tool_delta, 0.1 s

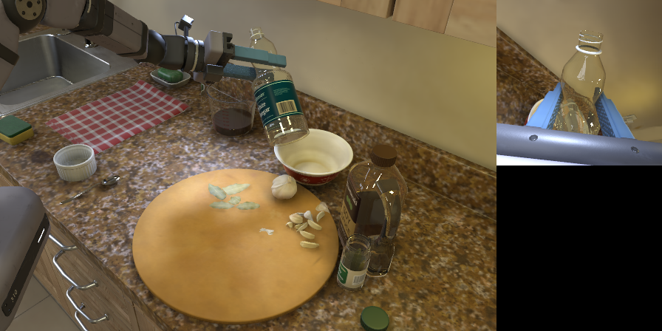R 60 420 894, 93 26 25, 36 -78 -51, 53. Camera 655, 1 61 79, 100 -1 0

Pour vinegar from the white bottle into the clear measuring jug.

R501472496499501479490
